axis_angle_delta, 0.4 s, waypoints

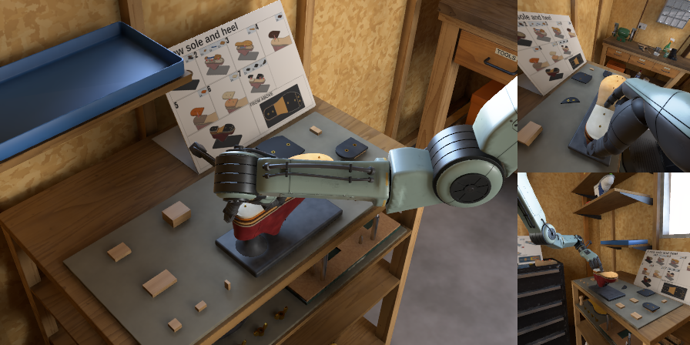R 625 153 954, 36 -7 -93, -18 -98 0, 58, tips 20 4 149, 20 108 150, 8 54 86, -13 49 77. Camera 99 874 1808, 43 -62 -66, -82 -58 1

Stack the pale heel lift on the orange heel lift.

position: 0.0 0.0 0.4; rotation: 1.00 0.00 -0.07 0.1; thumb: 0.0 0.0 0.0; index: 0.0 0.1 0.0; middle: 0.0 -0.1 0.4; ring: 0.0 -0.1 0.3
